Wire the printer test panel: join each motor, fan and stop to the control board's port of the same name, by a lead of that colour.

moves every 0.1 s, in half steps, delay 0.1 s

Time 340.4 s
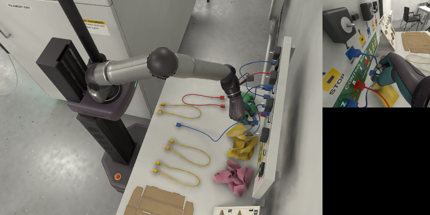C558 R561766382565573477464502407005t515532625i515560626m506545562r490543556l478542551e476671393

hold
hold
hold
hold
hold
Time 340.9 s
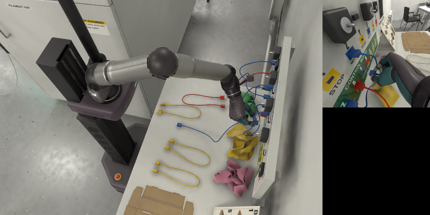C558 R561766382565573477464502407005t515532625i515560626m506545562r490543556l478542551e476671393

hold
hold
R508496496498500510500
R518494495495500518500t501512497i502487496
R522494493i502488496
R518496493500502508500
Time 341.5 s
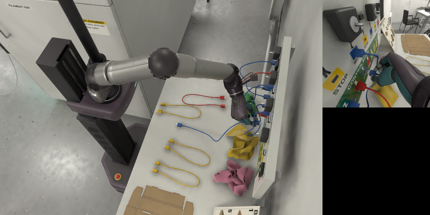C558 R563765382559577475464498407006t515532625i515560626m506545562r490543556l478542551e477673394

R512496493506502500500t501511497m500500501
R510494492510502496500i502489497
hold
hold
Rt501512497i502488496
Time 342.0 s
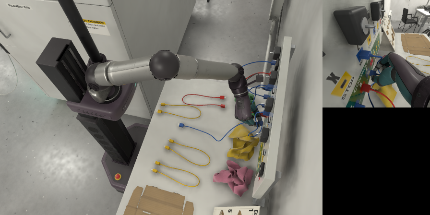C558 R565765381559577478463502407006t515532625i516560626m506545563r490543556l478542551e477674393

Rt501513496i502486495
Rt501515496i502485495
Rt502517495i503483494
Rt502512497i502489497
Rt502513496i502487496
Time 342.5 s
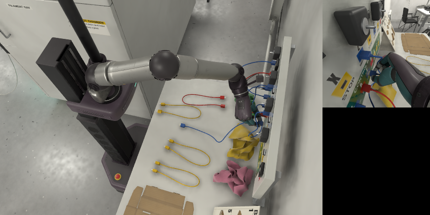C558 R566765381559577478463502407005t514532625i516560626m506545563r490543556l478542551e477674393

Rt502515496i502485495
Rt502510497i501489496
hold
Rm500499501r500500501l501499500
Ri502489497
